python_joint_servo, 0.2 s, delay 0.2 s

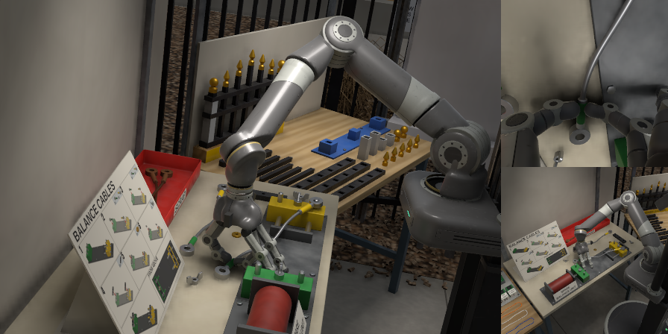R joints 27 58 57 107 -76 63 -120, 556 144 850, -5 2 -100, -94 33 5, 5, tips 0 -19 157, 30 114 165, 0 10 160, -30 114 165. Torso joints 777. Camera 548 1756 1751, 0 -93 -38, -99 -5 13
arm.servo_j([0.477, 1.018, 0.987, 1.860, -1.320, 1.095, -2.087])
arm.gripper.move(0.005)
arm.move_thumb(0.000, -0.019, 0.157)
arm.move_index(0.030, 0.114, 0.165)
arm.move_middle(0.000, 0.010, 0.160)
arm.move_ring(-0.030, 0.114, 0.165)
torso.move(0.777)

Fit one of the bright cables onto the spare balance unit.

arm.servo_j([0.476, 1.016, 0.987, 1.860, -1.321, 1.098, -2.088])
arm.gripper.move(0.000)
arm.move_thumb(0.000, -0.006, 0.150)
arm.move_index(0.030, 0.104, 0.172)
arm.move_middle(0.000, -0.010, 0.146)
arm.move_ring(-0.030, 0.103, 0.172)
